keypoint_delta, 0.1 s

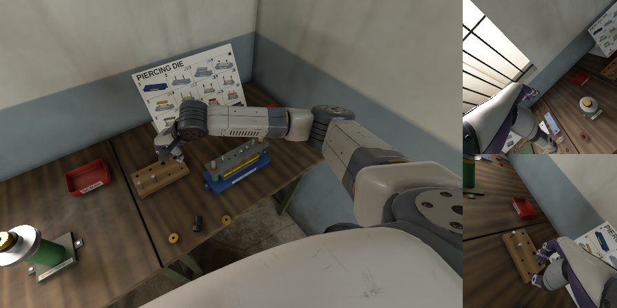R -184 522 373, 1 100 0, -90 1 43, 26, tips 15 26 125, 24 67 125, 6 67 125, -10 40 66, -21 39 59. L -595 133 -3, 0 100 0, 41 0 -91, 96, tips 15 12 123, 21 -106 124, 4 -106 125, -13 -107 122, -28 -104 102. Base. Head -24 53. Camera 1513, 0 80 60, 100 0 0

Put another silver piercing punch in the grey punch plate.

R446514486495501502503500498t500500500i500500500m500500500r500500500l500500499 L500500499501500501501499501 B500500500
